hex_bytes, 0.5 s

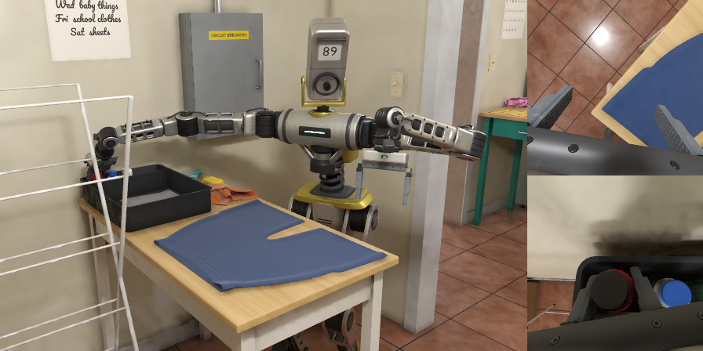R -658 536 1854, -45 81 37, 64 0 77, 42. L 304 429 1248, -11 97 -24, -91 0 41, 110. Base. Camera 631, 0 28 96, 100 1 0

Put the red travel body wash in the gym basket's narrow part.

72B7F492E7FA805803A7E800800800800800800000800800800
